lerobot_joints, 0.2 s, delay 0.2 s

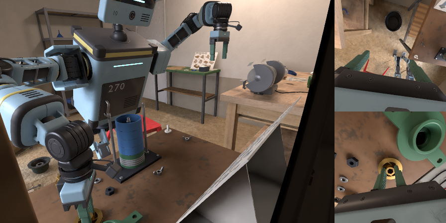R joints 125 57 -122 82 -81 66 -31, 542 -439 25, 1 0 -100, 80 -60 1, 22. L joints -2 132 43 99 127 -91 34, 455 335 349, 0 0 -100, 0 -100 0, 110. Torso joints 418. Base. Camera 935 -556 422, -65 68 -34, 73 68 -2
{"right_j1.pos": 124.8, "right_j2.pos": 56.9, "right_j3.pos": -121.8, "right_j4.pos": 81.9, "right_j5.pos": -81.4, "right_j6.pos": 66.5, "right_j7.pos": -31.2, "right_grip.pos": 20, "left_j1.pos": -1.6, "left_j2.pos": 131.8, "left_j3.pos": 42.6, "left_j4.pos": 98.8, "left_j5.pos": 127.2, "left_j6.pos": -91.4, "left_j7.pos": 34.1, "left_grip.pos": 100, "t1.pos": 418.2, "forward.pos": 0.0, "left.pos": 0.0, "turn_left.pos": 0.0}

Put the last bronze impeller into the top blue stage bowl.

{"right_j1.pos": 134.8, "right_j2.pos": 58.6, "right_j3.pos": -120.9, "right_j4.pos": 85.7, "right_j5.pos": -79.3, "right_j6.pos": 76.4, "right_j7.pos": -30.6, "right_grip.pos": 12, "left_j1.pos": -1.6, "left_j2.pos": 131.7, "left_j3.pos": 42.6, "left_j4.pos": 98.8, "left_j5.pos": 127.1, "left_j6.pos": -91.4, "left_j7.pos": 34.0, "left_grip.pos": 100, "t1.pos": 418.3, "forward.pos": -0.2, "left.pos": -0.1, "turn_left.pos": 0.0}
